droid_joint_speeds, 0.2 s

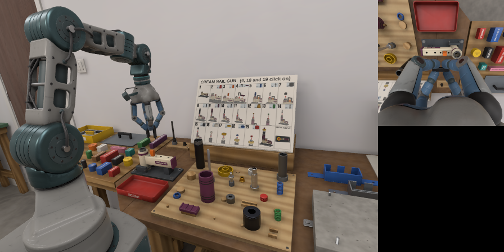R joints -54 59 14 97 1 70 -45, 532 100 198, -1 0 -100, 77 63 -1, 17, tips 0 -16 157, 15 0 157, 0 20 157, -19 0 157. Torso joints 568. Base. Camera -156 -351 446, 88 37 -31, 35 -93 -11

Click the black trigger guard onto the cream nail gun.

[-0.06, -0.07, 0.13, 0.05, 0.00, -0.19, 0.13, 0.98, 0.000, 0.000, 0.000, 0.000, 0.000, 0.000, 0.000, 0.000, 0.000, 0.000, 0.000, 0.000, 0.000, 0.000, 0.000, 0.00]
